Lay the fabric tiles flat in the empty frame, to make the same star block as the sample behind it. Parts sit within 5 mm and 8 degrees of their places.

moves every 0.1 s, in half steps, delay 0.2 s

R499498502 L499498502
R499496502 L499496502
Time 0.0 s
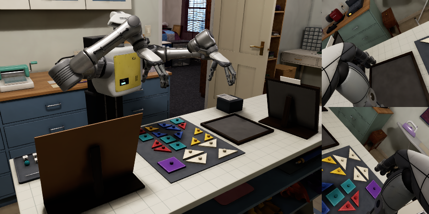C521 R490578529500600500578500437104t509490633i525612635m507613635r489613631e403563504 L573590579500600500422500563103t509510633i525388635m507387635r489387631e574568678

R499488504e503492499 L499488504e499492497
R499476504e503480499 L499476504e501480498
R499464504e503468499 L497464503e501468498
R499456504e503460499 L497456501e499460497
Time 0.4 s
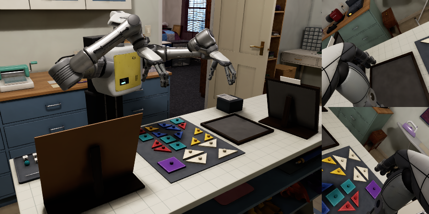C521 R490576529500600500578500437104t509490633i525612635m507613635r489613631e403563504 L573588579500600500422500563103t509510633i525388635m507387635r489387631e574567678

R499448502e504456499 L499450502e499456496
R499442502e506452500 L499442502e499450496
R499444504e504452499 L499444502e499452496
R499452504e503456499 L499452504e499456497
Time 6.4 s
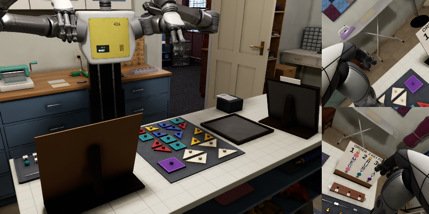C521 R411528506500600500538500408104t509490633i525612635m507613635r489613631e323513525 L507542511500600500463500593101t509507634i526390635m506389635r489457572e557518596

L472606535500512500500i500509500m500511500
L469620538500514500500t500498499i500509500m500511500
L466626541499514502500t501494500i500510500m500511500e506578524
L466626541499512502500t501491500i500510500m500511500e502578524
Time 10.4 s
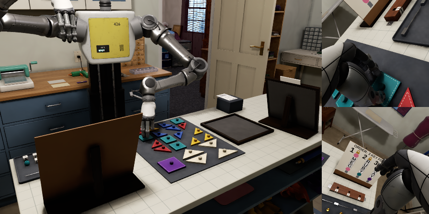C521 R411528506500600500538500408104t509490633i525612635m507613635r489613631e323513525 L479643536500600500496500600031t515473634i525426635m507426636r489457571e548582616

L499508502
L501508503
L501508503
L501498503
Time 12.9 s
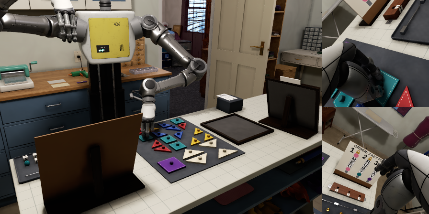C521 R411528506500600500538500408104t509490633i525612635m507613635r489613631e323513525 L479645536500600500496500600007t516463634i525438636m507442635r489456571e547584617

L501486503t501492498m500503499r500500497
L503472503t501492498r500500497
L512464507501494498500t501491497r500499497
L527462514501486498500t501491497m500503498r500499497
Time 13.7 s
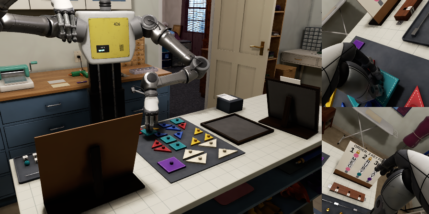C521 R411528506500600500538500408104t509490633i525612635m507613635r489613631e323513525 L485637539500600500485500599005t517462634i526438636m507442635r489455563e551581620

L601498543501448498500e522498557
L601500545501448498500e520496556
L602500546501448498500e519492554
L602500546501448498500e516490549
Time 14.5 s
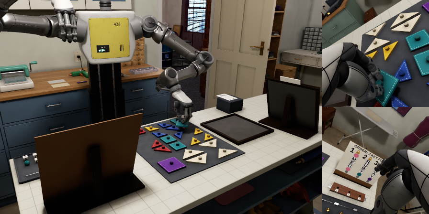C521 R412528506500600500538500408104t509490633i525612635m507613635r489613631e323513525 L527635557499600500422500563005t517462634i526438636m507442635r489454561e561577644

L601500543501446498500e508488531
L599502543501448498500e507488528
L588506539501454498500e505492521
L575510534501462498500e503496514
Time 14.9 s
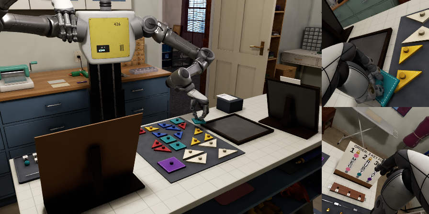C521 R412528506500600500538500408104t509490633i525612635m507613635r489613631e323513525 L549635566499600500404499527005t517462634i526438636m507442635r489453560e564574653

L553510524501472498500
L531508515501482498500
L512504509
L503500503
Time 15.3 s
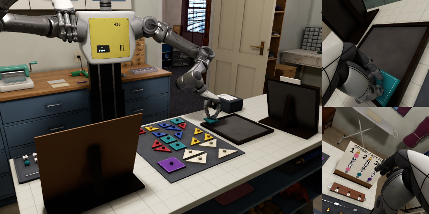C521 R412528506500600500538500408104t509490633i525612635m507613635r489613631e323514525 L566637573499600500400500499005t517462634i526438636m507442635r489453560e564572657

hold
hold
hold
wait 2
L497498501
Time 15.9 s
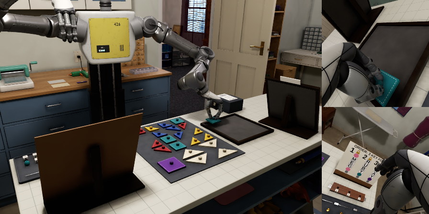C521 R412528506500600500538500408104t509490633i525612635m507613635r489613631e323514525 L567638574500600500400500496005t517462634i526438636m507442635r489453560e564573658

Lm500502499
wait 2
L495504502500498500500
L492510504
L494514504498498499500
L497516503
L497518501500500500500
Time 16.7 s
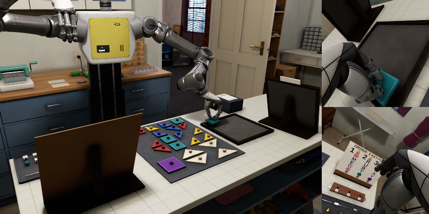C521 R412528506500600500538500408104t509490633i525612635m507613635r489613631e323514525 L567639574500600501400500495006t517462634i526438636m507441635r489453560e564574657

L499516502
L497510501
L495506502
L495504502
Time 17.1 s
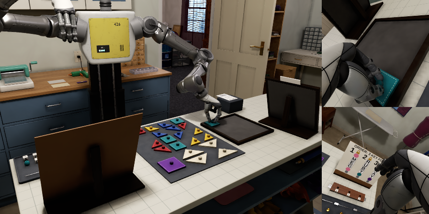C521 R412528506500600500538500408104t509490633i525612635m507613635r489613631e323514525 L566643574500600500400500494006t517462634i526438636m507441635r489453560e563576657

L497502503
L497502501
hold
hold
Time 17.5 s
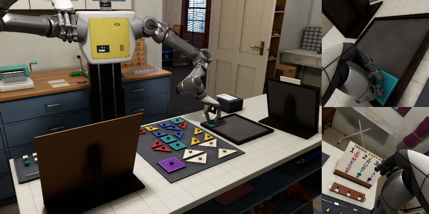C521 R412528506500600500538500408104t509490633i525612635m507613635r489613631e323514525 L566644574500600500400500494006t517462634i526438636m507441635r489453560e562577657

L499500502t501493499i499505499
Lt500498500i500502500m500501500
L497498501t500501500i500499500m500499500
hold
Lt500501499i500499499m500499499
L499498502i500499500m500499500
L499496502t500503500i500497500m500496500
L499490502t499506500i500492500m500490500r500501503
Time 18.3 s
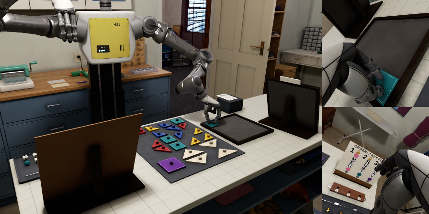C521 R412528506500600500538500408104t509490633i525612635m507613635r489613631e323514525 L566644574500600500400500494009t516463634i526436635m507440635r489453560e562577657

L499480502t499506500i499493500m500490500r500501505
L498470499i499496500r500501506e508484495
L497470486t500501500r500501506
L493476468500502500500r500501505
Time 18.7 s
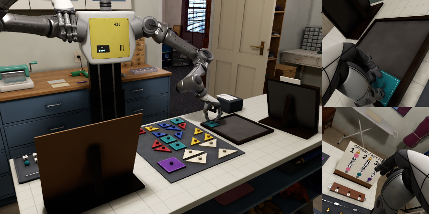C521 R412528506500600500538500408104t509490633i525612635m507613635r489613631e323514525 L566641574500600500400500494023t515469634i526429636m507430635r489455564e563576658

L486482439500504500500r500502505
L482488417500504500500r500501503
L477494396500506500500e477516400
L475496382500506500500e471512387
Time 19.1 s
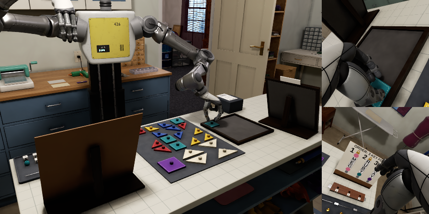C521 R412528506500600500538500408104t509490633i525612635m507613635r489613631e323513525 L564637564500600500400500496024t515469634i525429636m507429635r489456570e563575651

L475498378498506499500e462510384
L474500380498506499500e456506388
L475506393498506499500e454502400
L481512412498506499500e456500418
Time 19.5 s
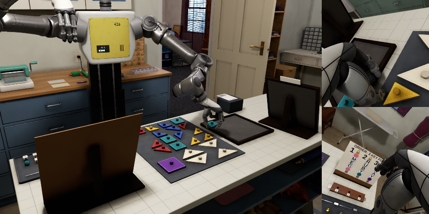C521 R412528506500600500538500408104t509490633i525612635m507613635r489613631e323514525 L559637538500600501400500500024t515469634i525429636m507429635r489456571e556578628

L486514439
L492512465498502499500
L497508486498502499500
hold
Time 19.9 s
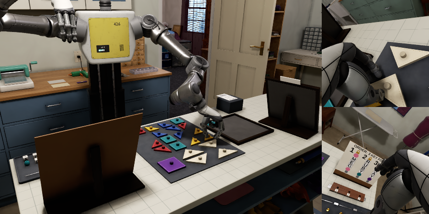C521 R411528506500600500538500408104t509490633i525612635m507613635r489613631e323513525 L555640521500600501400500504024t515469634i525429636m507429635r489456571e547578610

hold
L501498503
hold
hold
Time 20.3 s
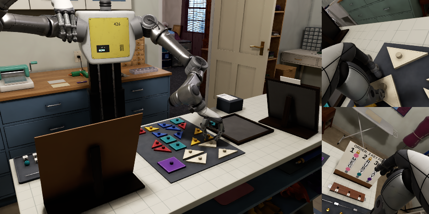C521 R412528506500600500538500408104t509490633i525612635m507613635r489613631e323513525 L555640519500600500400500504024t515469634i525429636m507429635r489456571e546579608

L502512501t500498500i500504500m500503500
L502524501t501496500i500505500m500505500
L501520503i500506500
L501510503t500497501i500506500m500505500
L499504502t500497501i500506500m500505500
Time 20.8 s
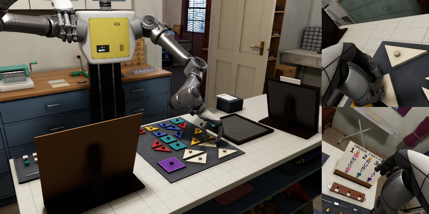C521 R412528506500600500538500408104t509490633i525612635m507613635r489613631e323513525 L555644519500600501400500504017t516467634i525433636m507433635r489456571e545580608

Lt501497500i500506500m500505500
L499500502t501494500i500506500m500505500
Lt500498499i500502499m500505500
Lt500498499i500503499m500501500
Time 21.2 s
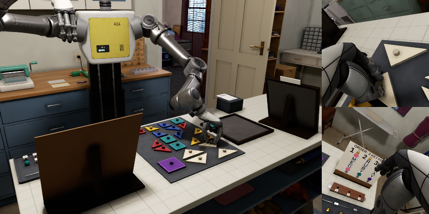C521 R411528506500600500538500408104t509490633i525612635m507613635r489613631e323513525 L555645519500600500400500504009t516464635i526440636m507438635r489456571e544581608

Lt501493498i499504499m499502499r500500499
Lt501490497i499505498m499502498r500500497
L499498502t501490497i499505498m499503498
L499488502t501490497i499505498r500500497
L501472504t501491497r500500497
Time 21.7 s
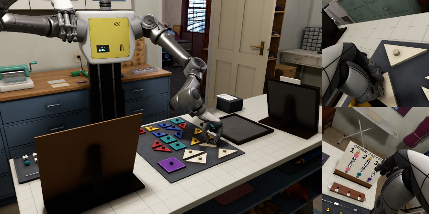C521 R412528506500600500538500408104t509490633i525612635m507613635r489613631e323513525 L555645519500600500400500504006t516463634i526441636m507440635r489456569e544581608

L506460517t501491498i498506498r500500497
L516456538t500492498r500500497e532482529
L528466563e545482553
L539478587t500492498r500499497
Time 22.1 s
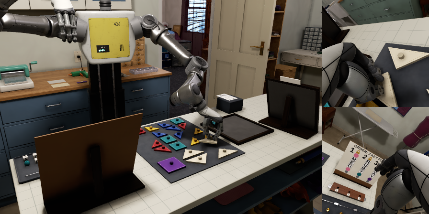C521 R411528506500600500538500408104t509490633i525612635m507613635r489613631e323513525 L556639521500600500400500504006t516462634i526441636m506440635r489456566e546579609

L547490609t500492498r500499497
L553496622t500491498
L556500627t500491498r500499498e545474616
L556500627t500491497e541462615
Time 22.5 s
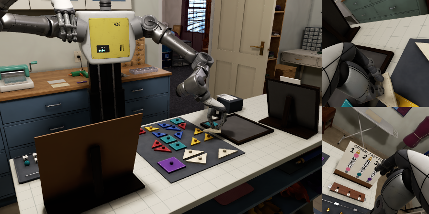C521 R412528506500600500538500408104t509490633i525612635m507613635r489613631e323513525 L565635541500600500400500504006t516463634i526441636m506440635r489455562e557576626

L555500624t500491497r500498499e533458614
L551502621t500492497e524454609
L547504609t500492498e516454595
L539508591t500492498e510456576
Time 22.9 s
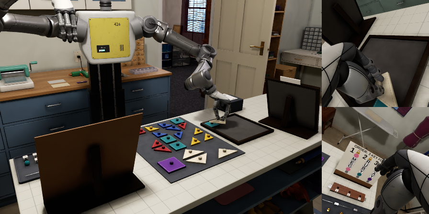C521 R412528506500600500538500408104t509490633i525612635m507613635r489613631e323514525 L577635568500600500400500504006t516462634i526441636m506440635r489454560e566569653

L526510563t500492498
L515510540t500491498
L508506520t499491497
Lt499491497
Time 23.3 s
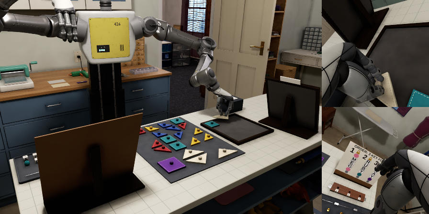C521 R412527506500600500538500408104t509490633i525612635m507613635r489613631e323514525 L584637585500600500400500505006t516463634i526441636m506440635r489453560e569559671

Lt499492497
Lt499492498
L496498501t499492498
L494504500500498500500t499492498
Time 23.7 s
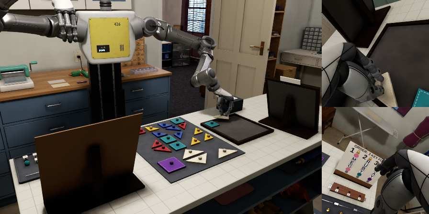C521 R412528506500600500538500408104t509490633i525612635m507613635r489613631e323514525 L585638587500600500400500504006t516463634i526441636m506440635r489453560e569559672

L492508497t499491497
L494512498500498500500t499491497
L496516501t499491497
L497518501t499492498
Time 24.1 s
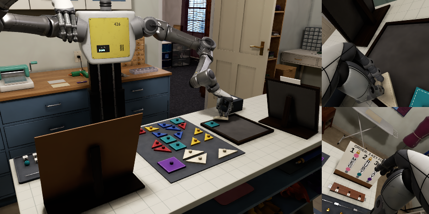C521 R412528506500600500538500408104t509490633i525612635m507613635r489613631e323514525 L584639586500600500400500503006t516463634i526441636m506440635r489453560e568560672

L499516502t499492498
L497510503t498492498
L495506502498500499500t498491497
L495504502t498491497
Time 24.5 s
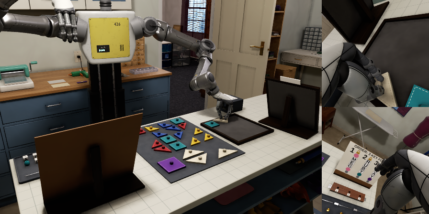C521 R412528506500600500538500408104t509490633i525612635m507613635r489613631e323514525 L584643586500600500400500503006t516463634i526441636m506440635r489453560e567563671

Lt498491497
L497502501t498492498
Lt498492498
Lt498492498
Lt498492497
Lt498494498i499505498m500502499
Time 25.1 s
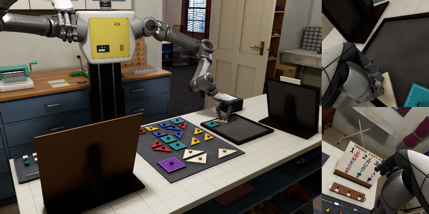C521 R412528506500600500538500408104t509490633i525612635m507613635r489613631e323514525 L584644586500600500400500503006t516463634i526441636m506440635r489453560e567564671

L497500501t499498500i500502500m500501500
L497498501t500500501i500499500m500499500
Lt500501500
Li500499500m500499500
Lt500502500i500499500m500499500
L499498502t499503500i500497500m500497500
L499494502t499506500i500490500m500492500r500501503
L499490502t499507500i499487499m500491500r500501506
L497480501t499504499i499492499
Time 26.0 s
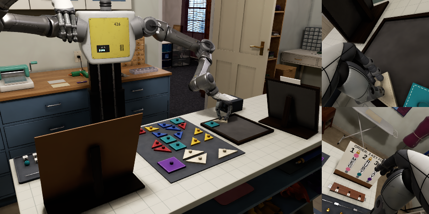C521 R412528506500600500538500408104t509490633i525612635m507613635r489613631e323514525 L584644587500600500400500503012t516466635i526438636m506437635r489453560e567564671

L496472499t500501500i500498500r500501506
L492470486500506500500t500499500m501500500r500502505
L485474471500514500500r500502504
L473482445500524500500
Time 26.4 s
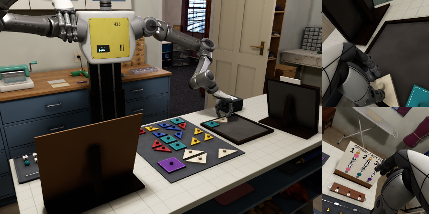C521 R412528506500600500538500408104t509490633i525612635m507613635r489613631e323514525 L583640586500600500400500503026t515471634i526428635m506429635r489455568e568562672

L462488422500534500500r500500501e501514445
L454494404500542500500r500500501e500516436
L448496392500546500500
L446496386500550500500
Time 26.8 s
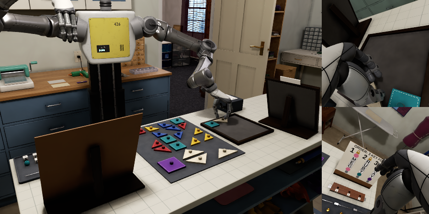C521 R412528506500600500538500408104t509490633i525612635m507613635r489613631e323514525 L577637572500600500403500524024t515470634i526429636m507429635r489456571e568563665

L446496386498550499500
L445498388497550501500
L445498388497550501500e485508418
L446496386498550499500e484502415
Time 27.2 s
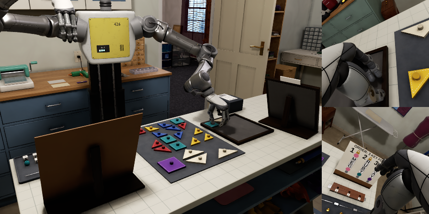C521 R412528506500600500538500408104t509490633i525612635m507613635r489613631e323513525 L566637547500600501418500558024t515470634i526429636m507430635r489457571e567567649

L446496386498550499500e479500411
L446498386497550501500e474500409
L446498386497550501500e469494404
L445500388497548501500
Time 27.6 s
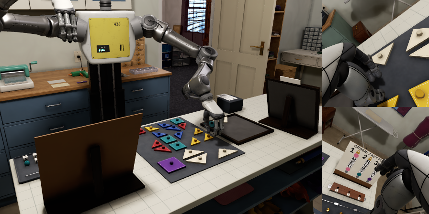C521 R412528506500600500538500408104t509490633i525612635m507613635r489613631e323513525 L554637522501600501445500584024t515470634i526429636m507430635r489457571e563568631

L446500391497548501500
L453504402497544501500
L462510418497536501500
L474514444498524499500
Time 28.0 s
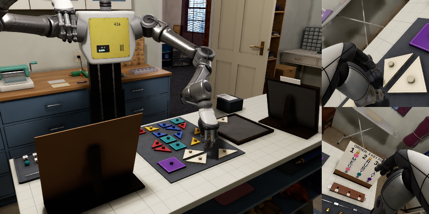C521 R412528506500600500538500408104t509490633i525612635m507613635r489613631e323513525 L543637498500600501479499598024t515470634i526429636m507430635r489457571e556566610

L485512467498514499500
L492506486
L498500499497502501500
hold
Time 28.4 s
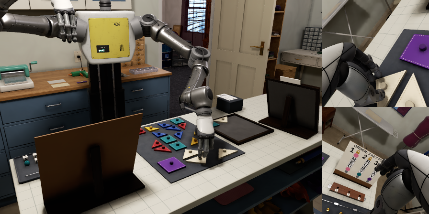C521 R411528506500600500538500408104t509490633i525612635m507613635r489613631e323513525 L538640486500600501495499600024t515470634i526429636m507430635r489457571e547564597

hold
hold
hold
hold
L501500504
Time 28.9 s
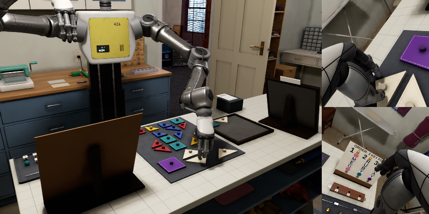C521 R411528506500600500538500408104t509490633i525612635m507613635r489613631e323513525 L538640486500600500496500600024t515470634i526429636m507430635r489457571e547564596

hold
L501498504
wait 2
L499510502t501496500i500505500m500503500
L498522499t501494500i500506500m500505500
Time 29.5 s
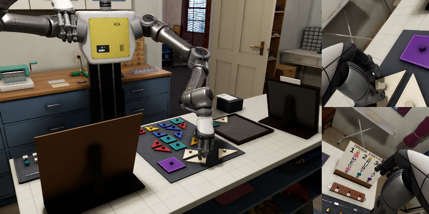C521 R412528506500600500538500408104t509490633i525612635m507613635r489613631e323513525 L538641486500600500496500600024t515470634i526429636m507430635r489457571e547565597

L497520501i500507500
L499510502t501495500i500507499m500505500
L499504504t501495500i500507499m500505500
Li500506500m500505500
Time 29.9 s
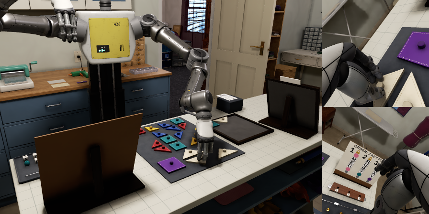C521 R411528506500600500538500408104t509490633i525612635m507613635r489613631e323513525 L537644486500600500496500600014t516465634i526435636m507434635r489457571e545566596

Lt500501500i499500500m500505500
Lt500498499i499502499m499500500
Lt501493498i499503499m499501499r500500499
Lt501489497i499505498m499502498r500500497
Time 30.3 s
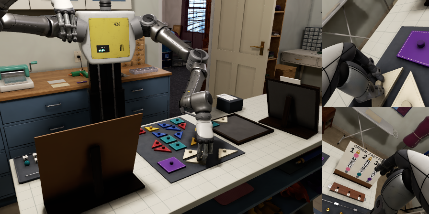C521 R411528506500600500538500408104t509490633i525612635m507613635r489613631e323513525 L537645486500600500496500600008t516463635i526439636m507438636r489457571e545567596

Lt501492498i499504499m500502499
Lt500493498r500500497
L499486502t500493498r500500497
L501472504t500493498i499505498r500500497
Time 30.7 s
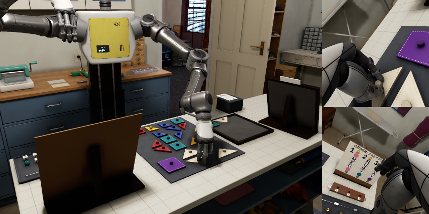C521 R411528506500600500538500408104t509490633i525612635m507613635r489613631e323513525 L537645486500600500496500600006t517462634i526439636m506439635r489456569e545567596

L506464513500494500500t500493498r500500497
L513464524500486500500t500493498r500499497e522484515
L521468542500476500500t500492498e529492532
L532474557500464500500t500491498m500503499r500499498
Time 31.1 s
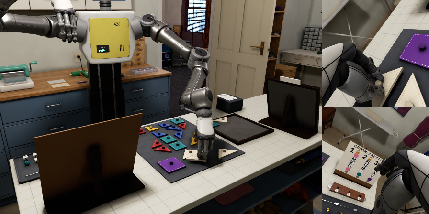C521 R411528506500600500538500408104t509490633i525612635m507613635r489613631e323513525 L538640487500600500494500600006t517462634i526439636m507439635r489456565e547565597

L540484570500456500500t500491497r500499498
L545494576502452501500t500491497i499506498r500499498
L546498579502448501500t500492497r500499498
L545500580500448500500t500492497i498506498r500499499
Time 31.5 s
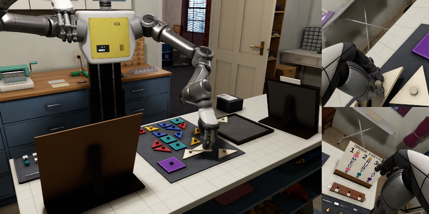C521 R412528506500600500538500408104t509490633i525612635m507613635r489613631e323513525 L544635498500600499469501595006t517461634i526439636m507439635r489455563e554566608

L545500580500448500500t500492497r500499499e517512547
L547500581502448501500t499492498
L547500581502448501500t499492498
L545500580503448499500t499491498
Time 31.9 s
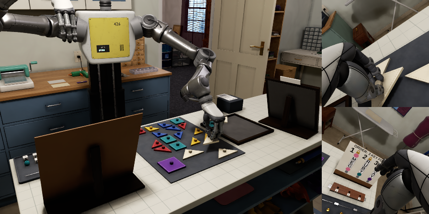C521 R412528506500600500538500408104t509490633i525612635m507613635r489613631e323513525 L554635515500600499436501577006t517461634i526439636m507439635r489454561e559569621

L545500580503448499500t499491497
L545502580502448501500t499491497e505506532
L547504581502448501500t499491497e506504530
L546504579502448501500t499492498e502506529
